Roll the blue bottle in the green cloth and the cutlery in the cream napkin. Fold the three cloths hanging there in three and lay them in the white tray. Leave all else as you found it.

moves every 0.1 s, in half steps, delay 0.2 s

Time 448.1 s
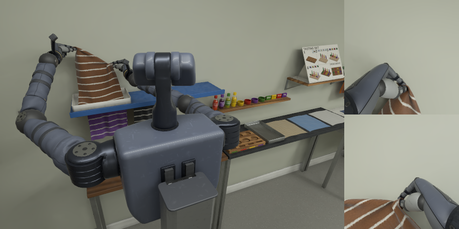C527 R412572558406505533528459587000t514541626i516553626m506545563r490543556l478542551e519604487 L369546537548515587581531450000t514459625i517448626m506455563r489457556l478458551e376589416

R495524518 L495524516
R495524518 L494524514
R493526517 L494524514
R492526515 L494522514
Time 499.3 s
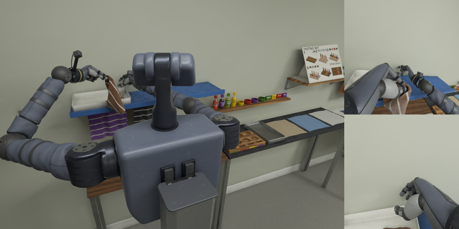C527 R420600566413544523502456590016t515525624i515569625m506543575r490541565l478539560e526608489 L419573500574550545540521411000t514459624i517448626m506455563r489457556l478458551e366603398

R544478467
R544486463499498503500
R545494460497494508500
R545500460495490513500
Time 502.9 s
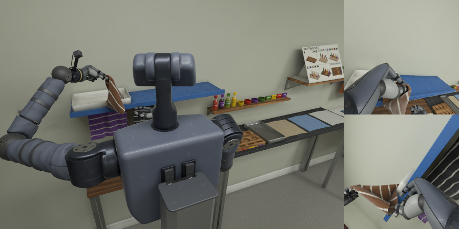C527 R451625512407469482489478597009t515530624i516566624m506543573r490540565l479539559e562665454 L420573500574550545540521411000t514459624i517448626m506455563r489457556l478458551e366603398

R475514499493494526500t500501500i500499500e439516476
R473510500494494525500t500505499i500495499m500500499r500500499l501500499e438512479
R471508496495496522500t500501500i499500500m500500501r500500501l501500500e443506488 L499500498
R470502497496498515500t500504499i500497499m500500499r500500499e455500495
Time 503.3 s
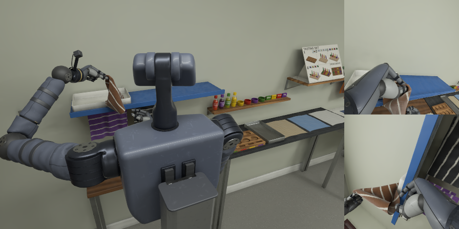C527 R446628512415451480489480597009t515530624i515567625m506543574r490540566l478539560e550669449 L420573500574550545540521411000t514459624i517448626m506455563r489457556l478458551e366603398

R469500495t500497501i500500501m500500501r500500501e466498499
R469498495t500501500i500499500e470498499
R471498494t501505499i501495499m500500498r500500498l500500498e472498498
R478496495t500498500i500499500m500501501r500500501l500500501
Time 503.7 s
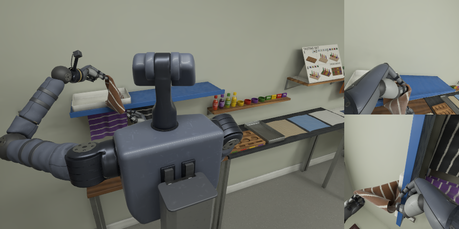C527 R439628511421443480489480597006t515532624i515564625m507543573r490540566l479539559e540669448 L419573500574550545540521411000t514459624i517448626m506455563r489457556l478458551e366603398

R485498496r500500501l500500501
R493500499
R497500499
hold
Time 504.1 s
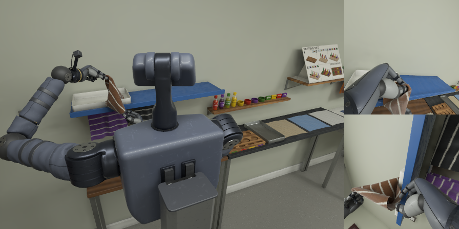C527 R435628511420443480489481597007t515531624i516563625m507544574r490540566l479539560e535669448 L419573500574550545540521411000t514459624i517448626m506455563r489457556l478458551e366603398

hold
hold
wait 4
R498496501
R494494501
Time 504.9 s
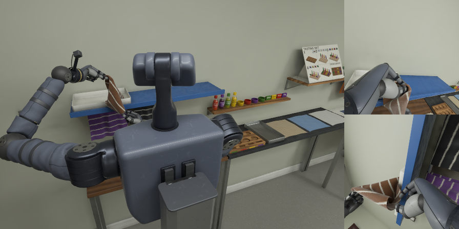C527 R434628511420443480489481597008t515530624i516563625m507544575r490540566l479539560e535669448 L420573500574550545540521411000t514459624i517448626m506455563r489457556l478458551e366603398

R490490498
R487486497
R490484498
R493482499
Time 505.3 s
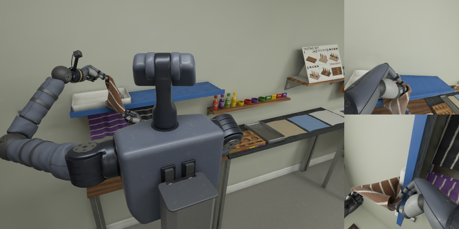C527 R433626511420443480489481598008t515530624i516563625m507544575r490540566l479539560e534668448 L420573500574550545540521411000t514459624i517448626m506455563r489457556l478458551e366603398

R496482500
R497482499
R500482500
R500482500
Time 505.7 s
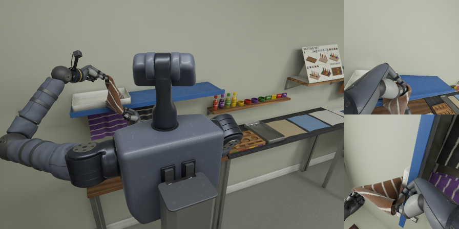C527 R431623510420443480489481597008t515530624i516563625m507544575r490540566l479539560e532668449 L420573500574550545540521411000t514459624i517448626m506455563r489457556l478458551e366603398

R499482498
R499482498
R499480498
R498482496
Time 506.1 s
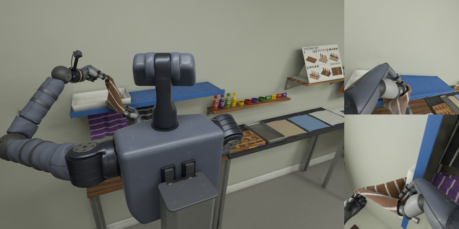C527 R431619510420443480489481597008t515530624i516563625m507544575r490540566l479539560e532667449 L420573500574550545540521411000t514459624i517448626m506455563r489457556l478458551e366603398

R498486496
R497492499
R500494500
hold
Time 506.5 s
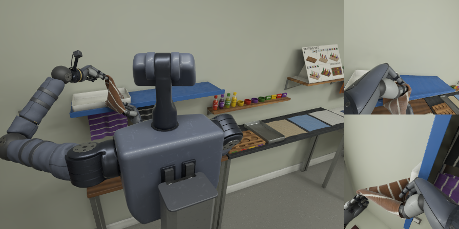C527 R431615510420443480489481598008t515530624i516563625m507544575r490540566l479539560e531667450 L420573500574550545540521411000t514459624i517448626m506455563r489457556l478458551e366603398

hold
hold
R499500498502498499500t500501500i500499500
R500498496t500506499i500495499m500500498r500500498l500500498
R500496496t500504500i500496500m499500500r500500499l500500499
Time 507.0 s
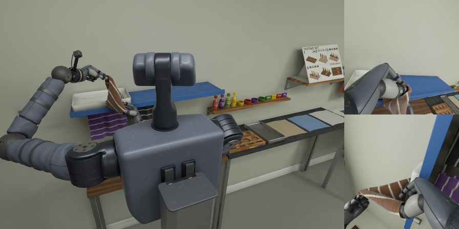C527 R431615510420443480489481598008t515530624i516563625m507544575r490540566l479539560e531667450 L420573500574550545540521411000t514459624i517448626m506455563r489457556l478458551e366603398

R500498496t500504500i500497500
R500498496t500500501m500500501r500500501l500500501
Rt500503499i500497499m500500499r500500501l501500500
Rt500501500i500498500m500499500l500500501
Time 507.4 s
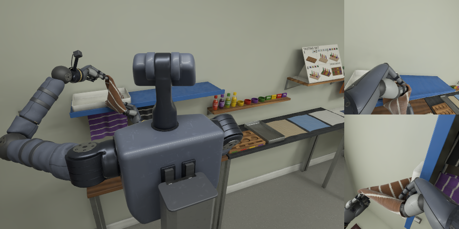C527 R430614509420443479488480597002t515535624i516559625m506544574r490540565l479539559e532667450 L420573500574550545540521411000t514459624i517448626m506455563r489457556l478458551e366603398

Rt500503499l501500500
Rt501506498i501495498m500500497r500500497l500500498
Rt501507498i501493498m500500497
Rm500500497r500500497l501500497
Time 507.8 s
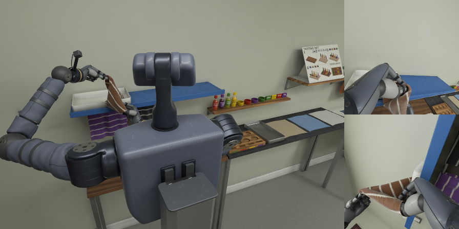C527 R430614509420443479488480597000t515537624i516557625m506543574r490540566l479539559e532667450 L420573500574550545540521411000t514459624i517448626m506455563r489457556l478458551e366603398

Rm500500497r500500497l501501497
Rm500500497r500500497
Rt500505499m500500497r500500497l500500498
Rm500500497r500500497l500500498
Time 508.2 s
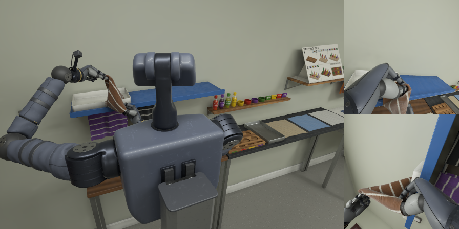C527 R430614509420443479488480597000t516539623i516554624m506544570r490540562l479540556e532667450 L420573500574550545540521411000t514459624i517448626m506455563r489457556l478458551e366603398

Rm500500497l500500498
Rt500505498i501495498m500500497r500501497l500501498
Rm500500497l500501498
hold
Rm500501498r499501499l500501499
hold
Rr500502499
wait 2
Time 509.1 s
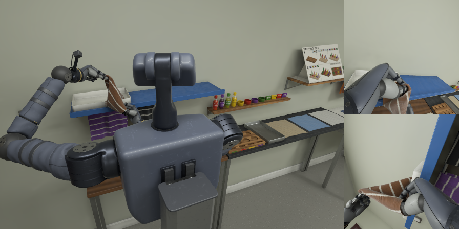C527 R430614509420443479488480597000t516540623i517554624m506545563r490542556l478542551e532667450 L420573500574550545540521411000t514459624i517448626m506455563r489457556l478458551e366603398

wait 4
R512496501503504496500
R523492502505508493500
R536486505507512488500
R546482507508514485500
R548478507510516484500
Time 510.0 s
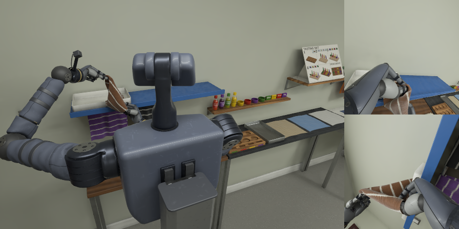C527 R432613509418446480491478597000t516540623i517554624m506545563r490543556l478542551e534667450 L419573500574550545540521411000t514459624i517448626m506455563r489457556l478458551e366603398

R544474507510518484500
R539472507509516482500
R538470508509516482500
R538466510510516484500
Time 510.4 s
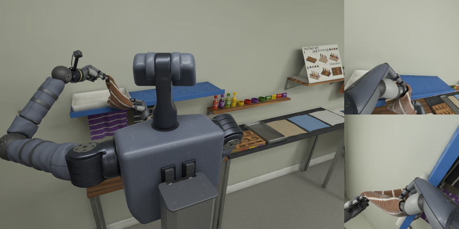C527 R442609511410458487499472596000t516540623i517554624m506545563r490543556l478542551e542669450 L420573500574550545540521411000t514459624i517448626m506455563r489457556l478458551e366603398

R536466509510516484500
R535462507510516484500
R532460506510516484500
R528460506509516482500e528478531
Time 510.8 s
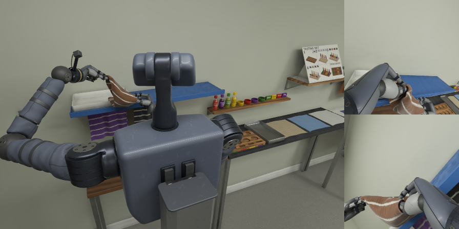C527 R450603513404471496507465594000t516540623i517554624m506545563r490543556l478542551e549667453 L420573500574550545540521411000t514459624i517448626m506455563r489457556l478458551e366603398

R525458506509516482500e527472536
R521456503511518481500
R519454502511518481500
R518454500511518481500
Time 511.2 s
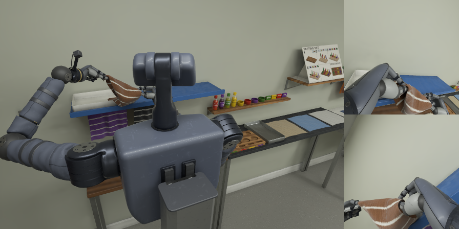C527 R456595515402484506513458590000t516540623i517554624m506545563r490543556l478542551e555662459 L420573500574550545540521411000t514459624i517448626m506455563r489457556l478458551e366603398

R516452501511518481500
R513450500511518481500
R511452499511516481500e508452543
R508464498508512485500
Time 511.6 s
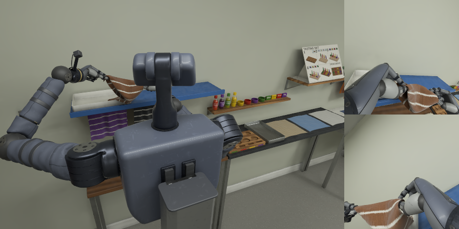C527 R460586516402495518518449584000t516540623i517554624m506545563r490543556l478542551e557656467 L420573500574550545540521411000t514459624i517448626m506455563r489457556l478458551e366603398

R504476498505508491500
R502488499502504495500
hold
hold
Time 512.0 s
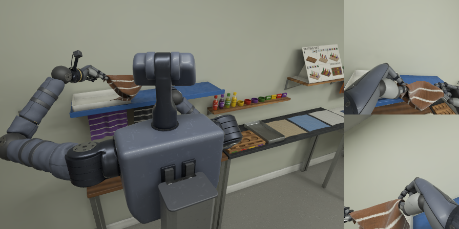C527 R462578516404506528520442579000t516540623i517554624m506545563r490543556l478542551e558648474 L420573500574550545540521411000t514459624i517448626m506455563r489457556l478458551e366603397

hold
hold
hold
R496490497 L496490497502498499500
R491478495 L491480495504494498500
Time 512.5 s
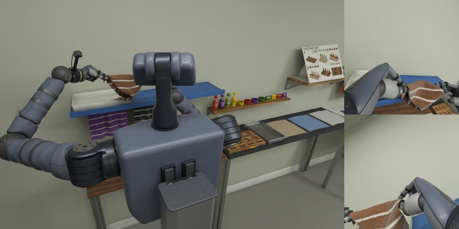C527 R462577516405507529520441578000t516540623i517554624m506545563r490543556l478542551e558647474 L420573500574550545540521411000t514459624i517448626m506455563r489457556l478458551e366603397

R486466494 L487470491505492497500
R485460492 L483464488507490496500
R485456492 L481460489507490496500
R483458493e471470523 L481462489506490495500
